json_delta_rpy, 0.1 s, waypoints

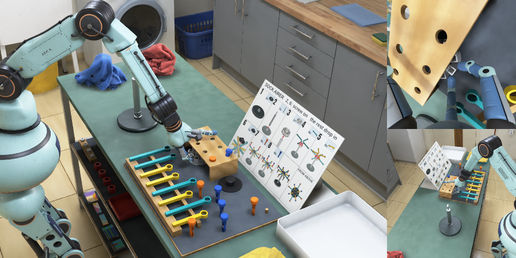R 510 -288 43, 39 0 -92, -92 2 -39, 92, tips 0 -116 123, 19 11 146, -20 12 146. Base. Camera -159 -1608 1158, 38 73 -56, 89 -46 0

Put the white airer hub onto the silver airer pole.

{"arm": {"position": {"x": -0.3, "y": -0.6, "z": 0.9}, "rotation": {"roll": -0.1, "pitch": -0.2, "yaw": 0.0}, "grip": 0.64, "thumb": {"thumb_x": 0.0, "thumb_y": -1.0, "thumb_z": -1.3}, "index": {"index_x": 0.0, "index_y": -0.1, "index_z": 0.0}, "middle": {"middle_x": 0.7, "middle_y": 0.0, "middle_z": 0.0}}, "base": {"forward": 0.0, "left": -0.5, "turn_left": 0.0}}
